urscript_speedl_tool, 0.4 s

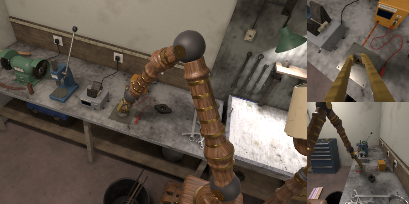R -77 1177 1126, -18 87 45, 93 0 37, 30. Camera 1227, 8 69 72, 99 -12 0

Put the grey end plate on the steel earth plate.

speedl(in_tool([-0.010, 0.001, 0.019, 0.00, 0.00, 0.00]), a=5)
rq_move(166)
